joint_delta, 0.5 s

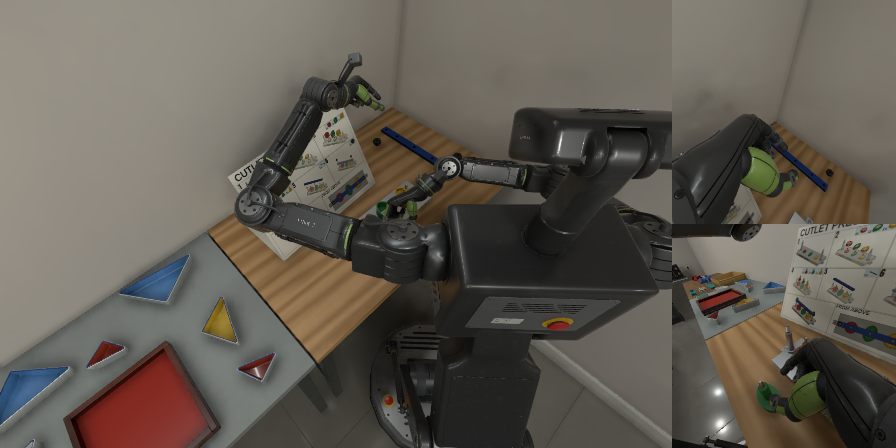R joints 65 5 -84 88 108 -52 5, 261 198 79, -70 14 -69, 19 98 1, 19, tips 15 23 124, 15 70 126, 6 44 74, -10 40 66, -21 40 59. L joints 74 72 -50 105 94 -55 60, 523 256 322, 14 -75 -64, -98 -18 -1, 18, tips 15 -24 124, 15 -70 126, 7 -44 74, -10 -40 66, -21 -39 59. Torso joints 456. Base. Camera -287 291 886, 58 8 -81, 6 -100 -6

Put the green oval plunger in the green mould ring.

R482498483512477520508501t500500500i500500500m500500500r500500499l501500500 L500500500500500500500499t500499500i501500500m500500500r500500500l499500500 B500500500
